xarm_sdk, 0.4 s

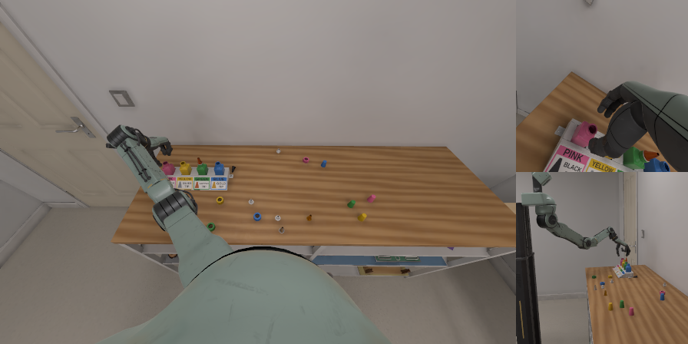R 666 527 143, 1 0 -100, 100 -4 1, 57, tips 19 18 148, 31 94 150, 8 94 150, -13 50 76. Base. Head 5 50. Camera 107 6 758, 64 5 -77, 8 -100 0
arm.set_servo_cartesian([666.2, 526.8, 143.0, 179.7, 0.0, 87.8])
arm.set_gripper_position(418)
arm.move_thumb(18.8, 18.1, 148.4)
arm.move_index(30.7, 93.6, 149.8)
arm.move_middle(8.3, 94.1, 149.8)
arm.move_ring(-13.4, 49.7, 76.3)
base.move(0.0, 0.0, 0.0)
head.move(4.6, 50.4)

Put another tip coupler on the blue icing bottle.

arm.set_servo_cartesian([666.0, 526.8, 172.5, 179.8, 0.1, 87.8])
arm.set_gripper_position(415)
arm.move_thumb(19.2, 18.6, 148.5)
arm.move_index(30.6, 93.9, 149.8)
arm.move_middle(7.9, 94.1, 149.8)
arm.move_ring(-13.4, 48.1, 79.2)
base.move(0.1, 0.0, 0.0)
head.move(4.7, 50.4)
